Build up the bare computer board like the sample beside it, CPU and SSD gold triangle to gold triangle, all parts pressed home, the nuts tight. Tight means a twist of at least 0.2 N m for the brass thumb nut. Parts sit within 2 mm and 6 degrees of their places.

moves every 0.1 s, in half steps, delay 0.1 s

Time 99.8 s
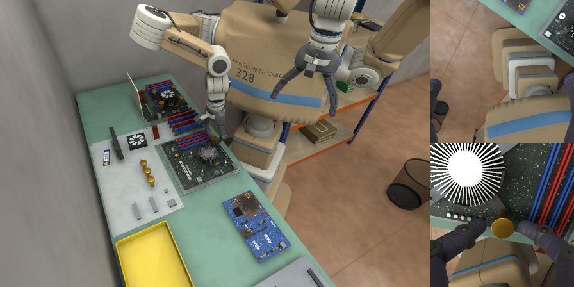C545 R504663419500600500429500571033t500475646i500524646e459564420 L558591378500600500410500544126t500575646i500426647e615522388

R499498502500378500500
R501496503500376500500
R501498503502376501500
R499498502502378501500e499492502
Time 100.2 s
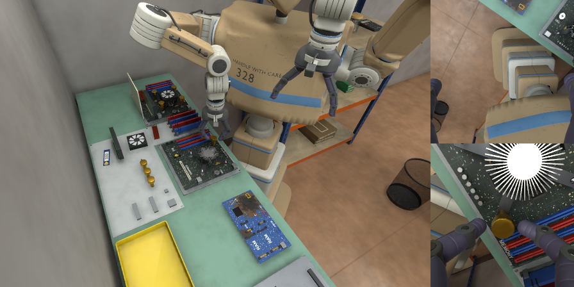C545 R504663419500600500401500489033t500475646i500524646e460563420 L558591378500600500410500544126t500575646i500426647e615522388

R499498502500380500500
R501498503500378500500t500506500i500494500
R501498503500376500500t500505499i500494499
R499498502500386500500t500519493i500472489
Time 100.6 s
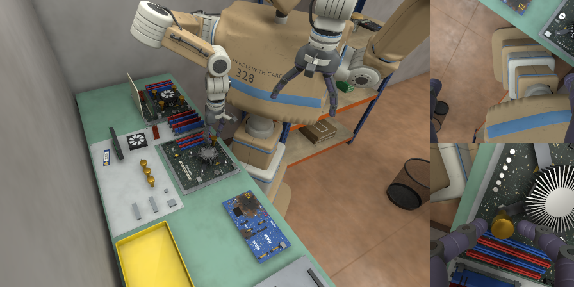C545 R504663419499600500446500416027t500478646i500522646e460562420 L558591378500600500410500544126t500575646i500426647e615522389

R499498502500412500500t500505500i500496500e499496502
R501498503500454500500t500505499i500492498
R501496503500524500500t500522490i500468483
R502498501500586500500t500537476i500449461
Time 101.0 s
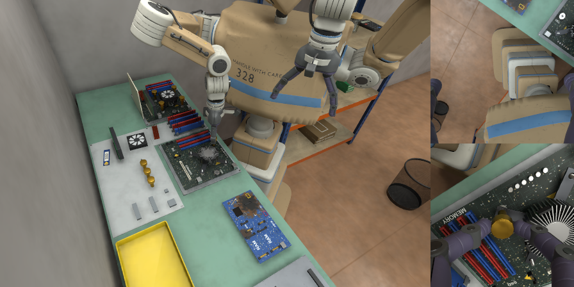C545 R504663419499600500492500400020t500482646i500518646e461562420 L558591378500600500410500544126t500575646i500426647e615522389

R502498501500616500500t500541471i500446452
R501498503498622499500t500541471i500446452e496502501
R501498503498622499500
R499496502500624500500t500540472
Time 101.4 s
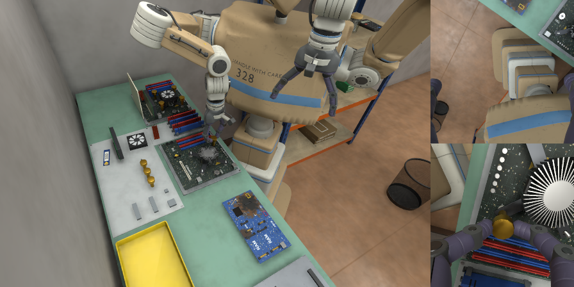C545 R504663419500600500421499439017t500484644i500517645e460563420 L558591378500600500410500545126t500575646i500426647e615522389

R499496502500622500500
R499496502500624500500e497500501
R501496503500622500500
R501496503498624499500
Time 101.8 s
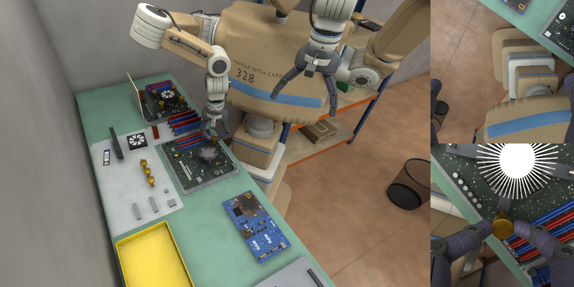C545 R504663418500600501403499524017t500484644i500517645e459564420 L558591378500600500410500544126t500575646i500426647e615522389

R501496503498620499500
R501496503500624500500e497502501
R501496503500624500500
R501496503500622500500
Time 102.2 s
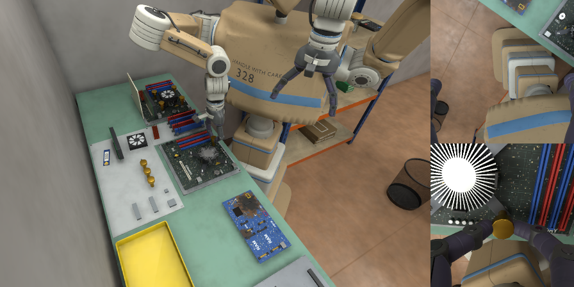C545 R504663418500600500458499591017t500484644i500517645e459564420 L558591378500600500410500544126t500575646i500426647e616522389

R501496503500620500500
R501496503499624502500e498498499
R501496503499624502500
R503496503497624501500
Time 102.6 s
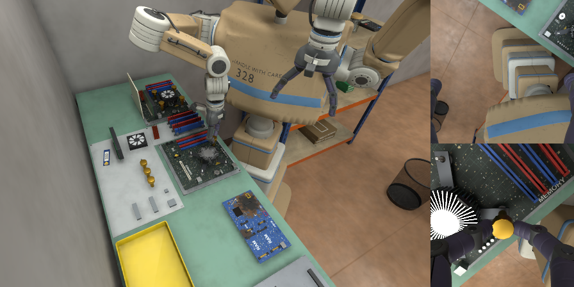C545 R504663418499600501544500590017t500484644i500517645e459565420 L558591378500600500410500544126t500575646i500426647e616522389

R501496503498624499500
R501496503498624499500e497502501
R502496501500622500500
R502496501500620500500
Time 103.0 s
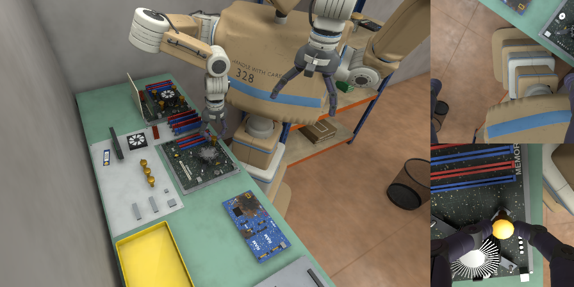C545 R504663419500600500598500521017t500484644i500517645e458566420 L558591378500600500410500544126t500575646i500426647e615522389

R502496501500620500500e497502501
R502496501499624502500
R502496501499626502500
R502496501498614499500
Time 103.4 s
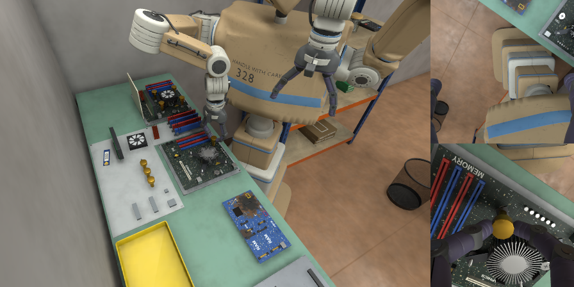C545 R504663419499600501578501438017t500484644i500517645e458567420 L558591378500600500410500544126t500575646i500426647e615522389

R502496501498574499500
R502496501500530500500
hold
hold
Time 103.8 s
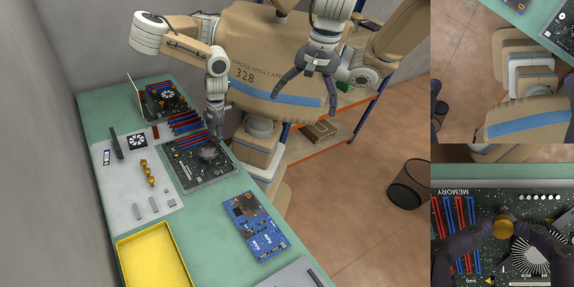C545 R504663419500600500544500410017t500484644i500517645e457568420 L558591378500600500410500544126t500575646i500426647e615522389

R502496501500496500500t500532481i500454468
R502496501500490500500t500512496i500481493
R502496501500464500500t500499500i500501500e506492502
R502498501500434500500t500497500i500503500
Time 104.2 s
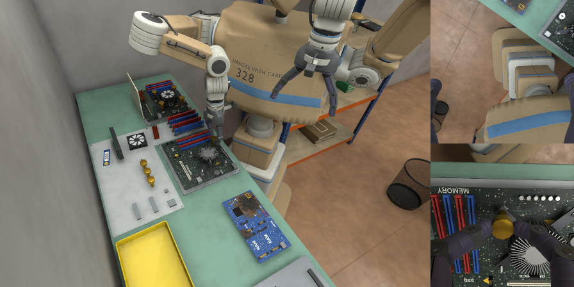C545 R504663419500600500548500412018t500482645i500517646e457568420 L558591378500600500410500544126t500575646i500426647e615522389

R501498503500406500500t500497499i500504500
R499498502500394500500i500503500
R499498502500388500500
R501498503500386500500e504494501
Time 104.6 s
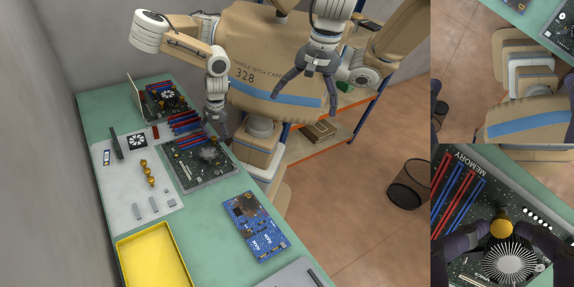C545 R504663418500600500593500463026t500479644i500521646e458567420 L558591378500600500410500544126t500575646i500426647e615522389

R501498503500386500500t500499501i500502500
R501498503500386500500t500498501i500503500
R499498502500386500500t500498501
R499496502499386502500t500498501i500502501
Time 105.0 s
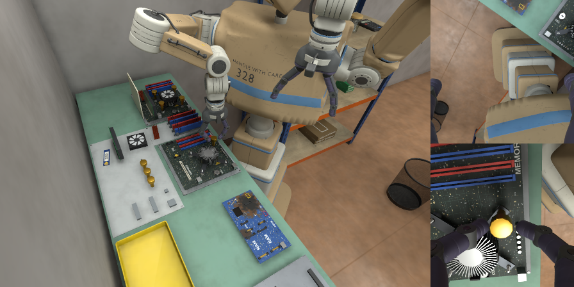C545 R504663418500600500590500543029t500477645i500523646e458566420 L558591378500600500410500544126t500575646i500426647e615522389

R499496502499386502500e506492500
R501498503500386500500
R501498503500386500500t500499500
R499498502500386500500e499496502
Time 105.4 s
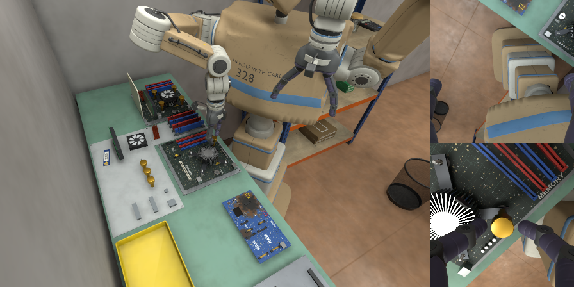C545 R504663418500600500529500596033t500476646i500525647e459565420 L558591378500600500410500544126t500575646i500426647e615522389

R499498502500386500500
R501498503500388500500
R501498503500388500500
R499498502500388500500e501494503
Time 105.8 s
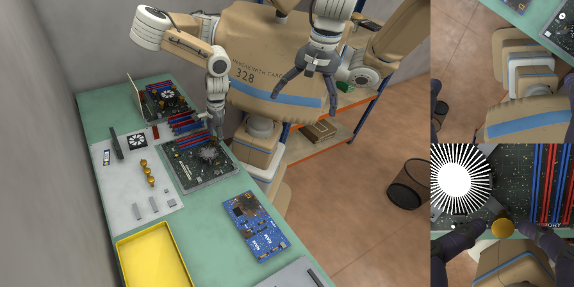C545 R504663418499600500449500586033t500475646i500525647e459565420 L558591378500600500410500544126t500575646i500426647e615522389

R499498502500388500500
R501496503500386500500
R501498503500388500500
R499498502500386500500e499496502
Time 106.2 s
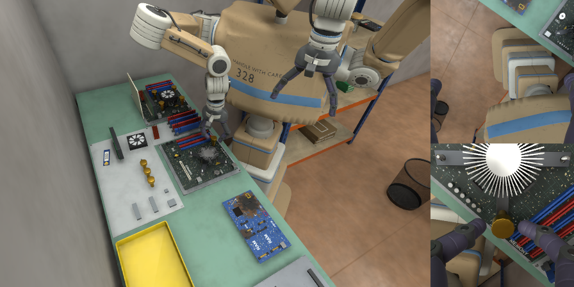C545 R504663418500600500402500520033t500475646i500525647e460564420 L558591378500600500410500544126t500575646i500426647e615522389

R499498502502388501500
R501498503502386501500
R501498503500386500500
R499498502500386500500t500506500i500494500e499494502
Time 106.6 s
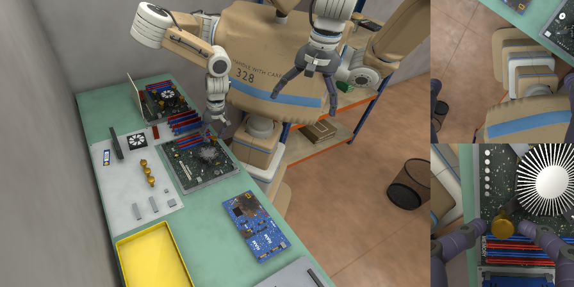C545 R504663418499600500418500442033t500475646i500525647e460563420 L558591378500600500410500544126t500575646i500426647e615522389

R499498502500386500500t500504499i500493498
R501496503500392500500t500519493i500472488
R501496503501416498500t500504500i500495500
R501498503501456498500t500504499i500492498
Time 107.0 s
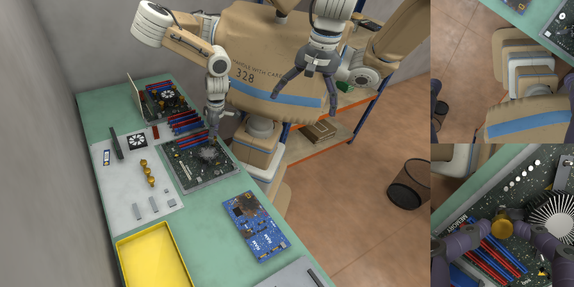C545 R504663418499600500484500401019t500482645i500517645e460562420 L558591378500600500410500544126t500575646i500426647e615522389

R501498503500524500500t500521490i500468483
R501498503499586502500t500536477i500450461e503500499
R501498503500616500500t500540472i500447453
R501498503500624500500t500540472i500446453
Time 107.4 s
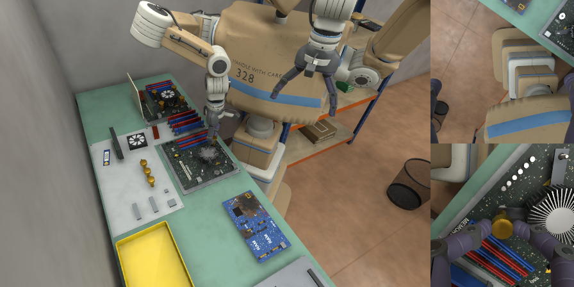C545 R504663418499600500456500410017t500483644i500516645e460563420 L558591378500600500410500544126t500575646i500426647e615522389

R501496503500622500500t500539473e500502500
R501496503500620500500
R501496503498620499500
R501496503498622499500
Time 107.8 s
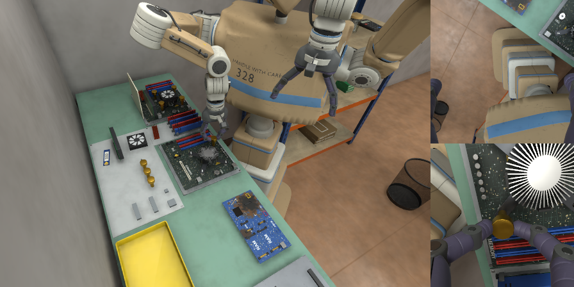C545 R504663418500600500403500478017t500484644i500517645e460563420 L558591378500600500410500544126t500575646i500426647e615522389

R501496503500624500500e497500501
R501496503500622500500
R501496503500622500500
R501496503500622500500
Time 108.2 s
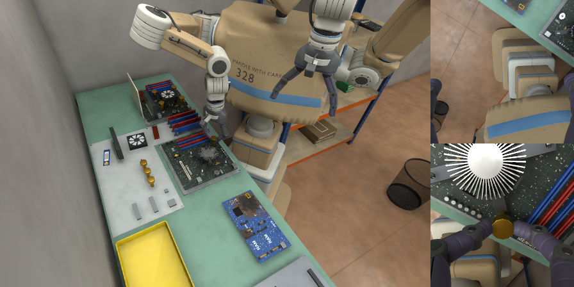C545 R504663418500600500422499563017t500484644i500517645e459564420 L558591378500600500410500544126t500575646i500426647e616522389

R501496503500622500500e497502501
R501496503497622501500
R501496503497622501500
R501496503500622500500
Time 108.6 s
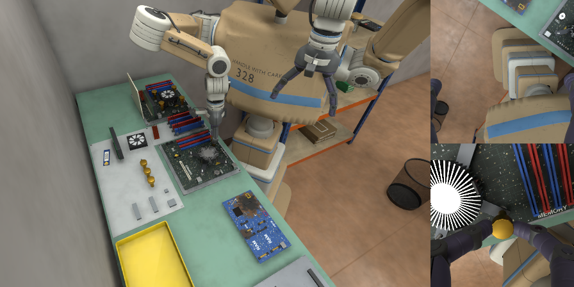C545 R504663418499600500500500600017t500483644i500516645e459565420 L558591378500600500410500544126t500575646i500426647e616522389

R501496503500624500500e496504501
R501496503498624499500
R501496503498624499500e495500503
R502496501500624500500
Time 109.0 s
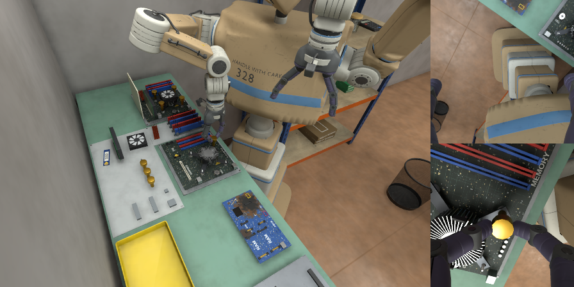C545 R504663419500600500578500563017t500483644i500516645e458566420 L558591378500600500410500544126t500575646i500426647e616522389

R502496501500624500500
R502496501499620502500
R502496501499622502500e503500499
R502496501500624500500
